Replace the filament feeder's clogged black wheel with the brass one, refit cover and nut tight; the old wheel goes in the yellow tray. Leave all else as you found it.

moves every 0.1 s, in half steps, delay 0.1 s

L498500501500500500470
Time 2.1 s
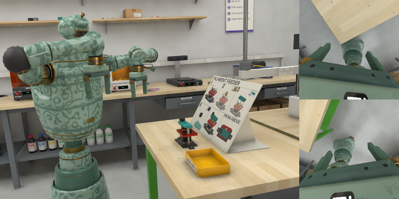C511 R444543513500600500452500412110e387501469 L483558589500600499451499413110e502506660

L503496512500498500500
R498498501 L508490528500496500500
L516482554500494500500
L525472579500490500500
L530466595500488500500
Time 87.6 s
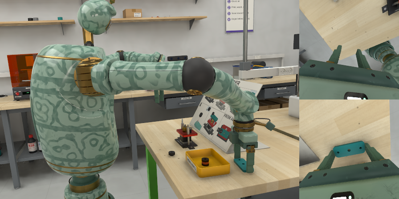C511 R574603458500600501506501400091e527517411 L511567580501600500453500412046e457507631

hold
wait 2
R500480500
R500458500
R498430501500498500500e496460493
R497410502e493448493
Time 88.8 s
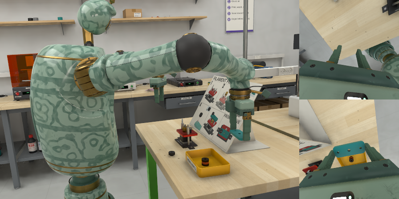C511 R571574463500600501510501400091e524501409 L510566580501600500453500412046e457507631

R441486590500492500500
R438496592501494502500
R438496592501494502500
R438496592500494500500
R436496593500494500500
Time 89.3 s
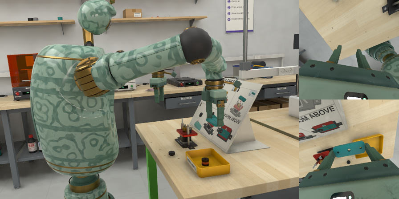C511 R553570489500600500517500401091e529497425 L511567580501600500453500412046e457507631

R440496591503494501500
R439496589503494501500
R444500583502494499500
R449504576500494500500
R462510555
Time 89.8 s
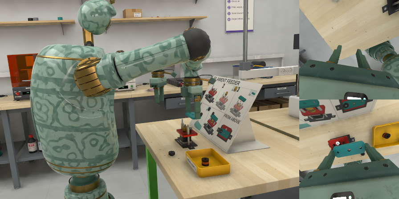C511 R539569511500600500522500402091e531497440 L511567580501600500453501412046e457507631

R475516535
R491520515
R498522504
R499514498
hold
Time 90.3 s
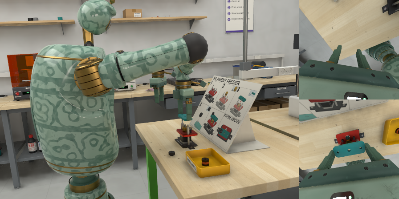C511 R533574520499600500523500403091e532500449 L511567580501600500453500412046e457507631

R500500500
hold
hold
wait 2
R497502499502500499500
R498506501
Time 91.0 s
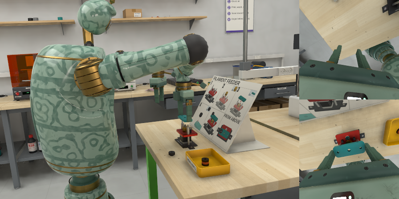C511 R533575520500600500523501403091e532500449 L510567580501600500453500412046e457507631

R500508500
R500508500
R499508498
R499508498
hold
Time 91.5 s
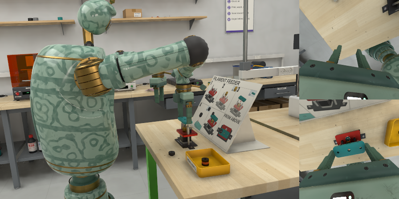C511 R533578520500600501523501403091e533502449 L510567580501600500453500412046e457507631

hold
hold
R498510501
R498520501
R499520498
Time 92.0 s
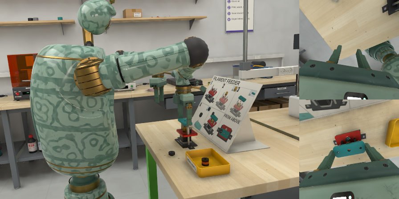C511 R533580520500600501523501403091e533502449 L510567580501600500453500412046e457507631

R499514498
R499508498
hold
hold
R498504501500500500519
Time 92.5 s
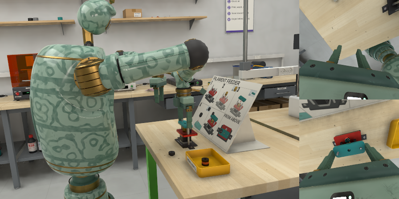C511 R533582520500600501523501403091e533504450 L510567580501600500453500412046e457507631

hold
hold
hold
R499496498
R499488498
R499474498
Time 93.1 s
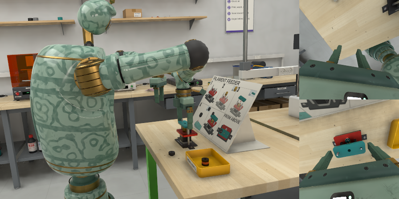C511 R533582520500600501523501403110e533504450 L510567580501600500453500412046e457507631

R498456497
R493448490501500502460
R478466462500492500460
R461492432500484500460
R451514417498478501469
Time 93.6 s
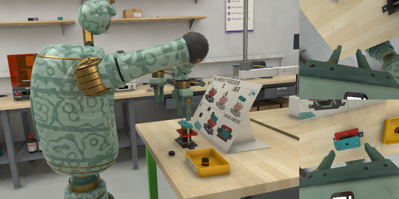C511 R531573516500600501525501403077e532498445 L511567581501600500453500412046e457507631

R449524414498476501500
R449530414498476501500
R451536417498474501500
R463554436498474501500
R477568460498478501500
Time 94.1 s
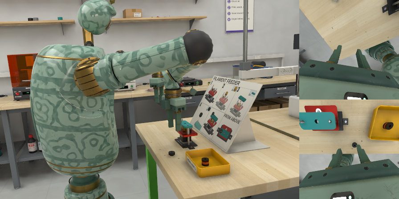C511 R518579494500600501546501411046e530499425 L510567580501600500453500412046e457507631

R488560482498486501500
R496544493500492500500
R499522498
hold
R500500500
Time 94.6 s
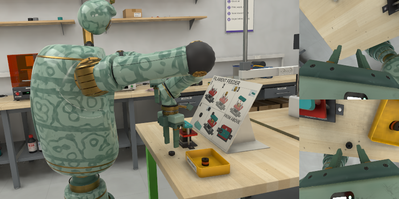C511 R515592488500600501556501417046e531507423 L510567580501600500453500412046e457507631

hold
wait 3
R497512499
R497524499
R497532499
R497536499
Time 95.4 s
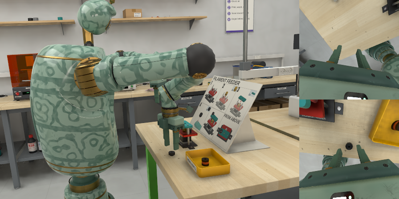C511 R515595488500600501556501417046e531508424 L510567580501600500453500412046e457507631

R499530498
R499522498
R500512500
hold
hold
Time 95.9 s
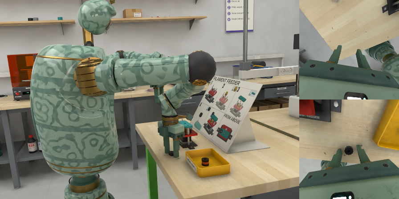C511 R515602488500600501556501417046e532513425 L510567580501600500453500412046e457507631

R497498499499500498460
R497498499499500498460
R498500501500500500460
R500500500500500500490
R500498500500500500490
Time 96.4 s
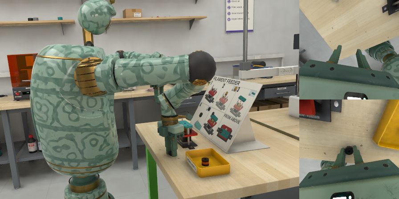C511 R515602488500600501556500417024e532513426 L510567580501600500453500412046e457507631

R500498500500500500490
hold
R499500498
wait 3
R498480501
R498456501
R500426500
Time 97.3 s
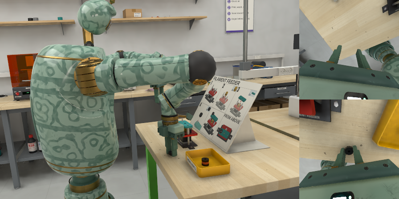C511 R515601488500600501556500417024e532512426 L511567580501600500453500412046e457507631

R499404503
R504392514501496502500
R511398531
R525422560498496501500
R536450586498496501500
